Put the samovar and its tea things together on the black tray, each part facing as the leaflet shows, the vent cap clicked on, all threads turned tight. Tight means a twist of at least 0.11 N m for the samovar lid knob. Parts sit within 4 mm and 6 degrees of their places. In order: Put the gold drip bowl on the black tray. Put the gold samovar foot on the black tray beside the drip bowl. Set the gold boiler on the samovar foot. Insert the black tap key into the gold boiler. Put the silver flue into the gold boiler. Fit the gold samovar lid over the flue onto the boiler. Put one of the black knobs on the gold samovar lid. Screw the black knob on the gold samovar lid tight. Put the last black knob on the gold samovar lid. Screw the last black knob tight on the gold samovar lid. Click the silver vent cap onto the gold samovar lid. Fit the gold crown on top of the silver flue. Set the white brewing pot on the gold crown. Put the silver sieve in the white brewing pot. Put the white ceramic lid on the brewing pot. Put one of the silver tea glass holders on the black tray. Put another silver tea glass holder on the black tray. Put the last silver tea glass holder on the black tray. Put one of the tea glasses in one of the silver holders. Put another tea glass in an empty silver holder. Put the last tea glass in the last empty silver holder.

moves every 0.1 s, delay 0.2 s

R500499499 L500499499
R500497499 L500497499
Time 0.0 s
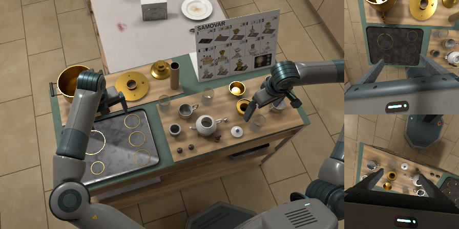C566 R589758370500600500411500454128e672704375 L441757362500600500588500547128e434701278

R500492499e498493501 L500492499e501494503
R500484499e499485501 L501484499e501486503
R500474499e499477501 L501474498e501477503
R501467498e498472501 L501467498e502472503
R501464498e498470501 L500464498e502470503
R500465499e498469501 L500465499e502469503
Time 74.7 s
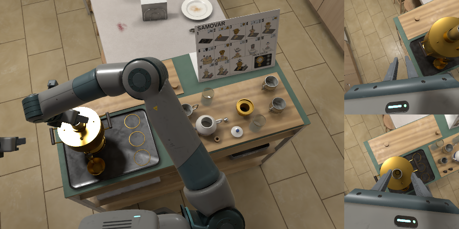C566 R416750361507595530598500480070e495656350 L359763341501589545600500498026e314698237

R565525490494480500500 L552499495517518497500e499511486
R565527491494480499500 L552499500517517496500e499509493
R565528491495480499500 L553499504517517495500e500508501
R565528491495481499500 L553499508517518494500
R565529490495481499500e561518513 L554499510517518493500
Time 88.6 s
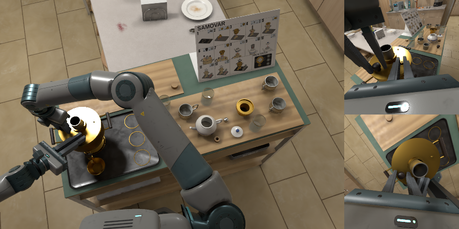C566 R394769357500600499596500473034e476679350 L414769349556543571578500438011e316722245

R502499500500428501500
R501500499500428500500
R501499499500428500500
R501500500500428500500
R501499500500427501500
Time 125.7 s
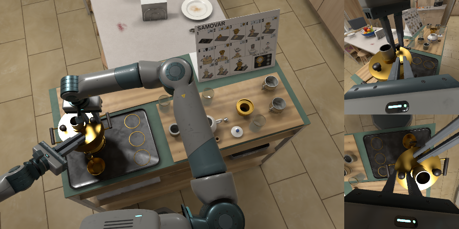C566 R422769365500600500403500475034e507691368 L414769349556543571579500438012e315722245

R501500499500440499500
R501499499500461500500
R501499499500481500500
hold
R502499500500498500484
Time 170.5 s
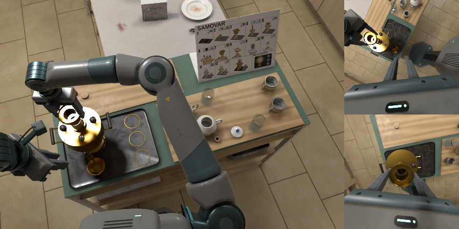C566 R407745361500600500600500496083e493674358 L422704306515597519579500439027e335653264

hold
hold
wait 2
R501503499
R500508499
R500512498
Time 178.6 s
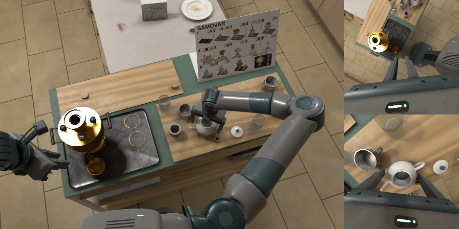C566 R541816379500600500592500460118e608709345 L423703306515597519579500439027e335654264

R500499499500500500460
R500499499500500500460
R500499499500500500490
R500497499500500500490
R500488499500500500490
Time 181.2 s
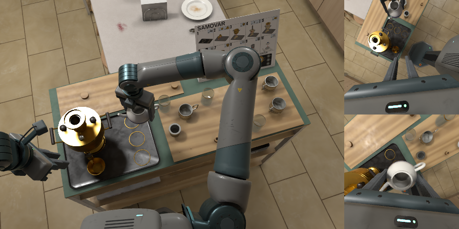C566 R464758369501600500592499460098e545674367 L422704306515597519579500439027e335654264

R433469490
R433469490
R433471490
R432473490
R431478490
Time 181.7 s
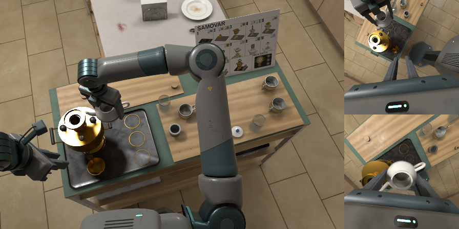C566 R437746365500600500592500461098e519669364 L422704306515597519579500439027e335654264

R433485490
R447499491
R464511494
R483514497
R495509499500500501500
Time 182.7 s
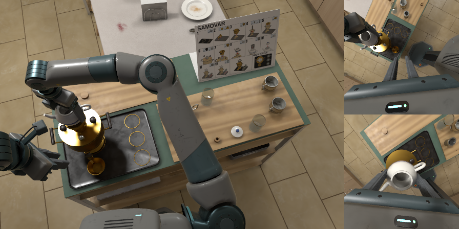C566 R408743361500600500592500461098e493671357 L423704306515597519579500439027e335653264

R503508500
R503512500
R502513500
R502512499
R501511498
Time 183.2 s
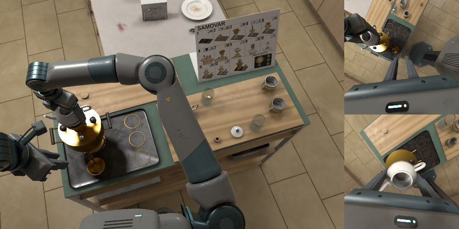C566 R408746362500600500592500461098e493673358 L422704306515597519579500439027e335653264

hold
R502503499
hold
hold
R502500500500500500514
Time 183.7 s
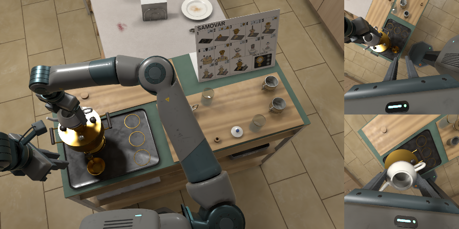C566 R408750361500600500592500461098e493675358 L422704306515597519579500439027e335653264

hold
hold
hold
R501497499
R501488499
R501477499
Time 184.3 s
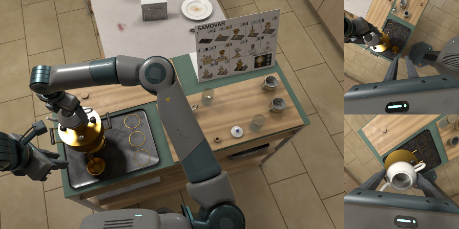C566 R408750362500600500592500461112e493675358 L422704306515597519579500439027e335654264

R501464499
R503456498
R508451499
R516452501500501500500
R534467503
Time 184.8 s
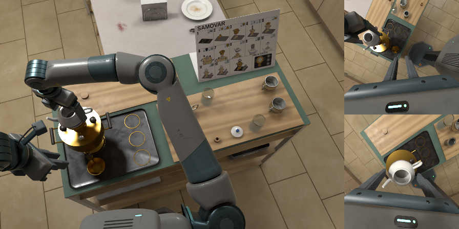C566 R408739362500600500592500461112e494668356 L422704306515597519579500439027e335653264

R553485505500502500500
R566503507500503500500
R571513508500503500463e566499518
R571519507e566504516
R570523506499502499500e565509514
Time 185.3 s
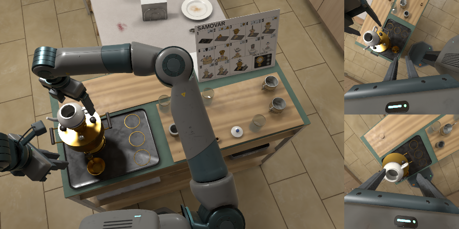C566 R424730364499600501591501458107e513663360 L422704306515597519579500439027e335653264

R569525506499502499500e564512511
R569526506499503499500
R569526507
R569526506500502500500
R569528506499502500500
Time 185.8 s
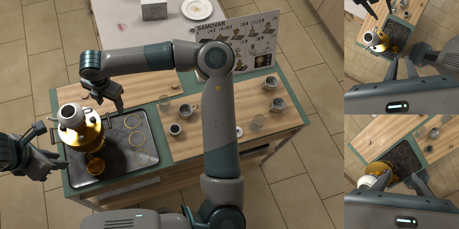C566 R452740367500600500590500455075e540667365 L422704306515597519579500439027e334654264

R568529506500502500500
R565533506499502499500
R562538506500502499500
R557543505500503499500e550527493
R553549505e546529492
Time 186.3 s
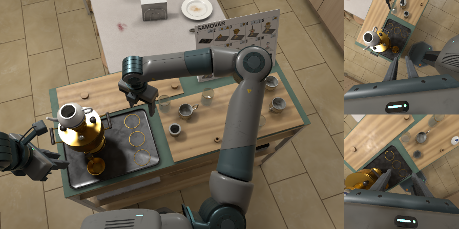C566 R479752370499600500588501453075e565676364 L423703306515597519579500439027e334654264

R547554504500503500500e538532493
R541559503e533535494
R533563502500503500500e523536497
R526566501e514538500
R518568501500503500500e505538503
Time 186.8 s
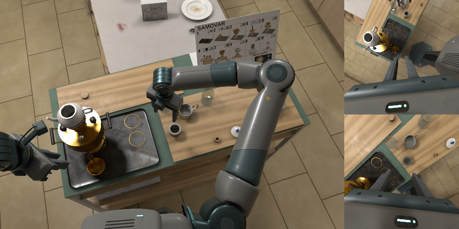C566 R498773372499600500587500450075e582688361 L423703306515597519579500439027e334654264

R512568500e501538504
R507560500500502500500e497532505
R504547499
R501528499
R501514498
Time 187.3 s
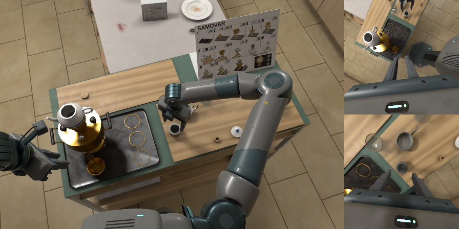C566 R504800373500600499585500447075e583702362 L423704306515597519579500439027e335654264

hold
hold
hold
hold
R500506501
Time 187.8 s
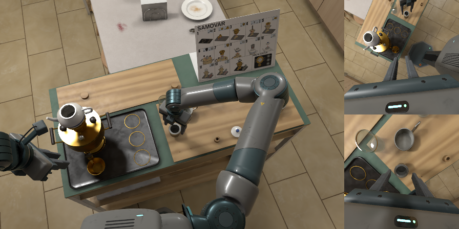C566 R505805373500600499585500447075e582704362 L423704306515597519579500439027e334653264

R500513502501501500500
R500519502
R500520501
R501515500
hold
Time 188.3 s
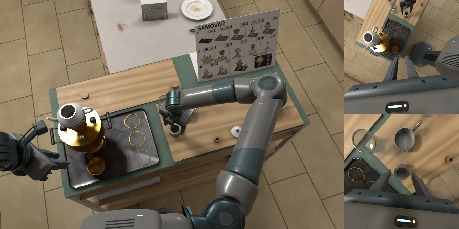C566 R505810373500600500584500446075e581707363 L423704306515597519579500439027e334653264

R500502499
R500500498500500500460
R500499498500500500460
R500499499500500500460
R500499500500500500490
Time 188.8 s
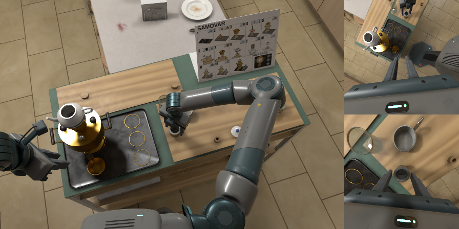C566 R505813373500600500584500446057e581709363 L423703306515597519579500439027e334653264

R500497499500500500490
R500488499500500500490
R500475499
R500457499e505474497
R499442499
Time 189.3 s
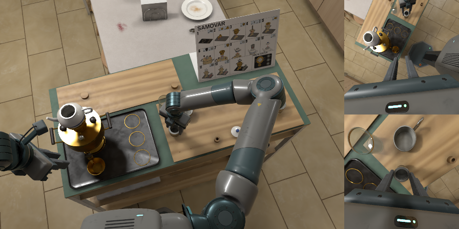C566 R505810374500600500584500446056e582707363 L423704306515597519579500439027e334653264

R496432498
R493428498
R487427497e495461497
R481428497e488460499
R474431495
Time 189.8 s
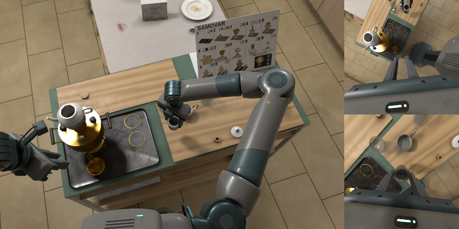C566 R503785373500600500584501446056e584693361 L423704306515597519579500439027e334653264

R467433495
R461438494
R455442493
R449447492
R444451491e446468506
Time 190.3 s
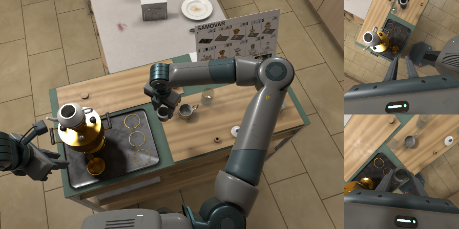C566 R491761372500600500584500446056e576681361 L423703306515597519579500439027e335654264

R440457491
R438461491
R436464491
R435465490
R435466490
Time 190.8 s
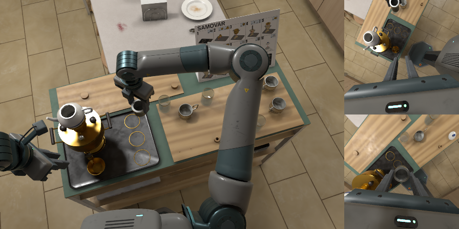C566 R468742369501600500584499446056e555669364 L422704306515597519579500439027e335654264

R435466490
R435466491
R435467490
R434469490
R434471490
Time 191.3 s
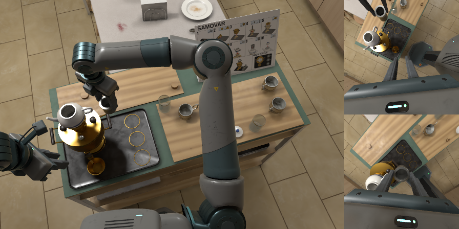C566 R439728366501600500584499446056e524660361 L422704306515597519579500439027e335654264

R432475490
R435483491
R448497492
R465510494
R482513497
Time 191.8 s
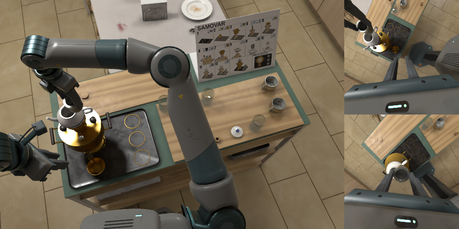C566 R412719362501600499584499446056e497658353 L422704306515597519579500439027e335654264

hold
hold
hold
hold
hold
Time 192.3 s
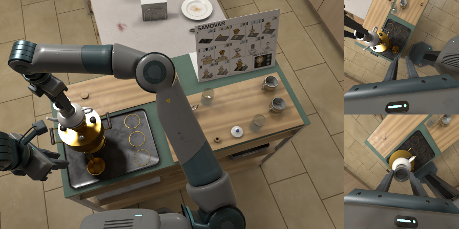C566 R408723361500600500584500446056e492661352 L423704306515597519579500439027e335653264

hold
hold
R504499500
hold
R504499500
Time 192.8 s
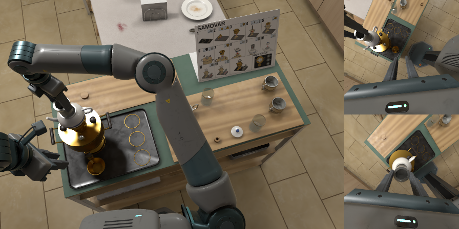C566 R407723361500600500584500446056e492661352 L422704306515597519579500439027e335654264

hold
R502499499
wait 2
R501503499
R501508498
R501512498
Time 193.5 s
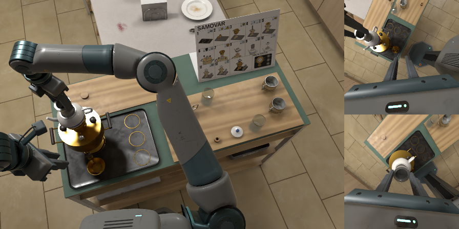C566 R408723362500600500584500446056e493661352 L422704306515597519579500439027e335654264

R501512499
R501508499
hold
hold
hold
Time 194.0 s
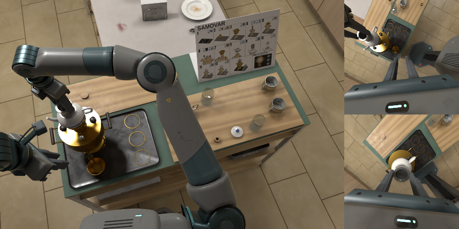C566 R408727361500600500584500446056e493662353 L422704306515597519579500439027e335654264

hold
R502507499
R502515500
R502520500
R501520499
R501517499
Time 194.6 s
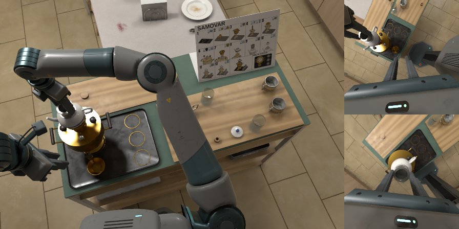C566 R408730361500600500584500446056e493663353 L422704306515597519579500439027e335654264

R501513499
R502507499
R502503499
hold
hold
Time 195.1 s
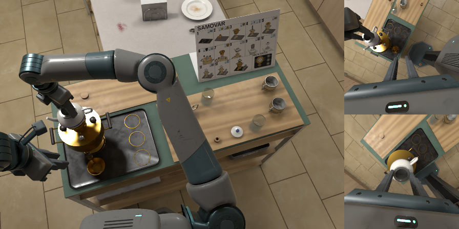C566 R408736361500600500584500446056e493667355 L422704306515597519579500439027e335654264

R501500499500500500513
hold
hold
R502499499
R502497499
R502487499
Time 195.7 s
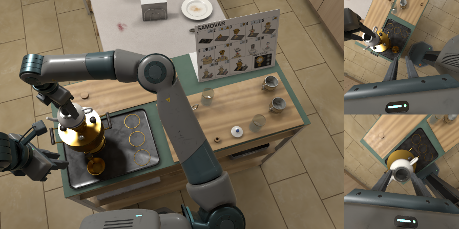C566 R408736361500600500584500446069e493667355 L422704306515597519579500439027e335654264

R504477499
R514468500
R528468501
R546482502
R559501503
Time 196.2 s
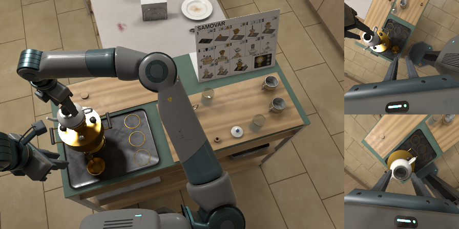C566 R411728362500600500584500446069e496663355 L422704306515597519579500439027e335654264

R567517504e562500519
R569526504500499500464
R569531503
R568533502
R567534502499500499500
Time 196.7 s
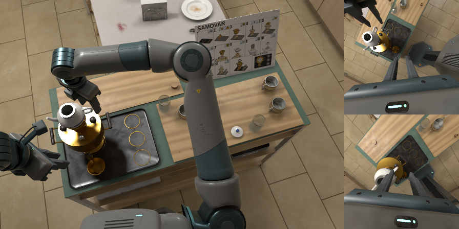C566 R435734364499600501585501447033e521661361 L422704306515597519579500439027e335654264

R567534503
R568535503
R567535503
R567535503
R567535503
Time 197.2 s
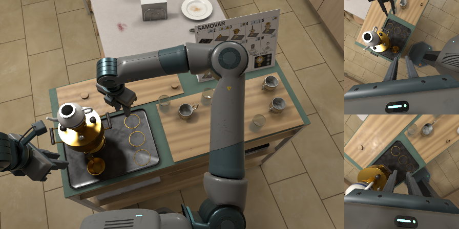C566 R462748365500600500585500447033e547669365 L422704306515597519579500439027e334654264

R567535503e562522493
R566535503
R566535503
R566535503
R566535503
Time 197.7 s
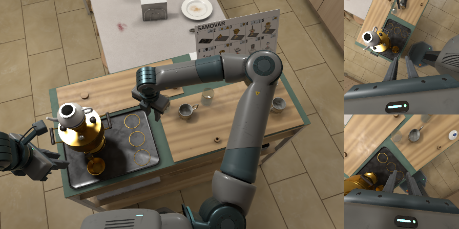C566 R488762367500600500585500447033e572678362 L423703306515597519579500439027e334654264

R566535503e557527477
R566535502e556526473
R566535502e554527470
R566535503e552527467
R565534503e551527464
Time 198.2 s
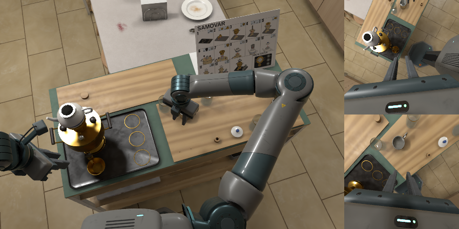C566 R515777369500600500585500447033e596689352 L423704306515597519579500439027e334654264

R566535503e547525462
R566534503e544524460
R566535503e540523460
R565535503e536521460
R565535503e532519461
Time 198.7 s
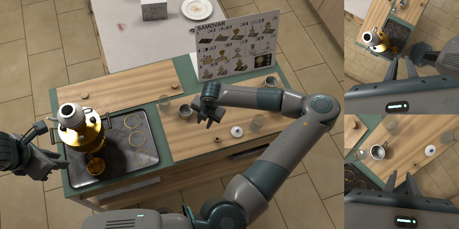C566 R541791371500600500585500447033e616700337 L423704306515597519579500439027e334654264

R565535503e529519462
R565534503e525517463
R564533503e521516465
R556529502e516512472
R544523501e511509479
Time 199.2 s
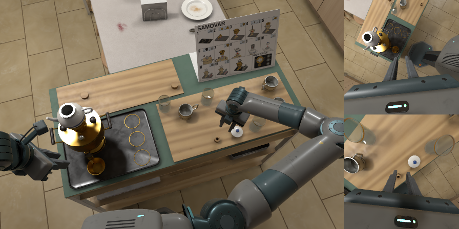C566 R565804372500600500585500447033e626706324 L423703306515597519579500439027e334654264

R527513501e505506489
R513506500
hold
hold
hold
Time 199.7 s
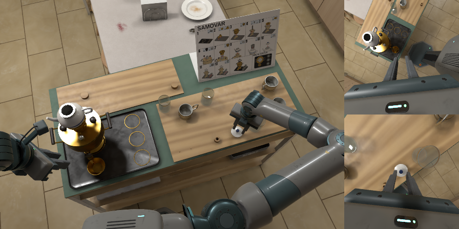C566 R579812373500600500585500447033e631710315 L423703306515597519579500439027e334654264

R500498499500500500500
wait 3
R499499499
hold
R497499499
hold
R497499499
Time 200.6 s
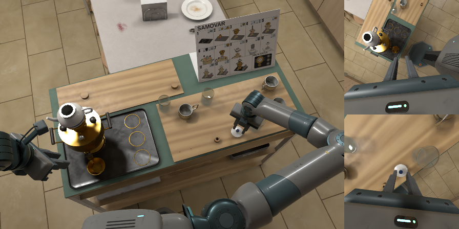C566 R579812373500600500585500447033e631710315 L423703306515597519579500439027e335654264

hold
hold
hold
R499505499
R499512500
R499518500
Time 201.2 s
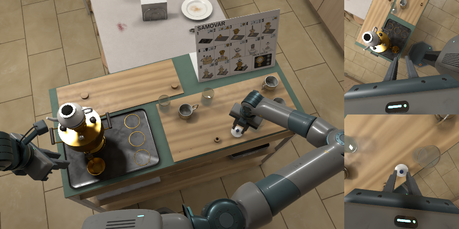C566 R579812373500600500585500447033e631710315 L423703306515597519579500439027e335654264

R499519500
R499513499
hold
hold
R500499499500500500467
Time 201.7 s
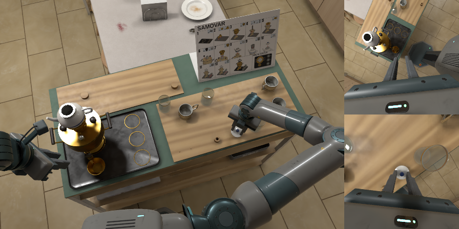C566 R578819373500600500585500447033e629711318 L423704306515597519579500439027e335654264

hold
hold
hold
R499499499
R497490499
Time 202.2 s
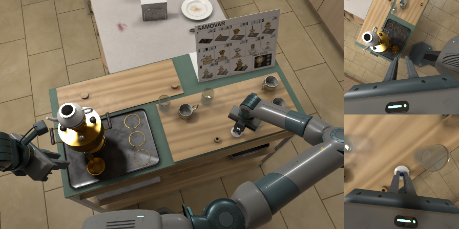C566 R578819373500600500585500447014e629711318 L423703306515597519579500439027e335654264

R492479499
R478466498
R462459496
R448456495
R441457495500500500500e481486531 Le499501501
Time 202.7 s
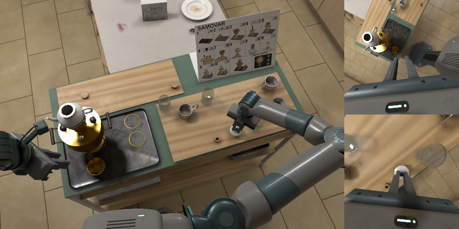C566 R573810373500600500585500447014e629710318 L423703306515597519579500439027e334654264

R437459494e475484537
R436461494e471482540
R436462494e468482541
R436462494e464480542
R435462494
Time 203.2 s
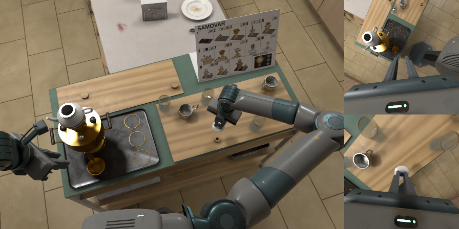C566 R549794371500600500585500447014e620704332 L423704306515597519579500439027e335654264

R435462494
R434463494
R435463494
R435463494e446474537
R435463494e444472534
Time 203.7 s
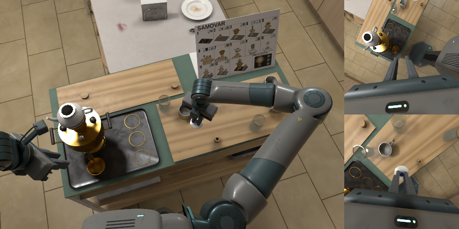C566 R522780370500600500585500447014e603695348 L423703306515597519579500439027e335654264

R435462494e441471531
R435463493e441472527
R435463493
R435463494
R435463494
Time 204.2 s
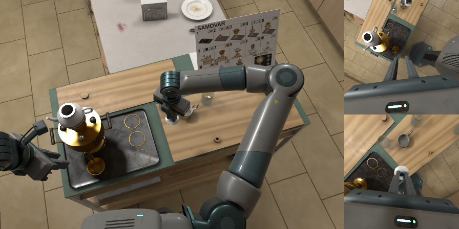C566 R496765368500600500585500447014e580684360 L423704306515597519579500439027e335654264

R436463494
R436463494
R436463494e436475505
R436463494
R436463494
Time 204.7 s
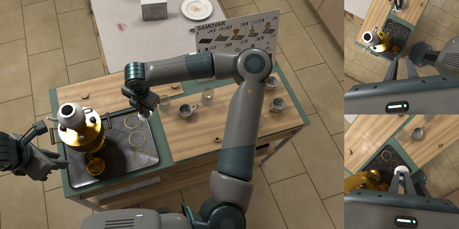C566 R470750366500600499585499447014e555674366 L422704306515597519579500439027e335654264

R436463494
R436463494
R436463494
R436464494
R435465494
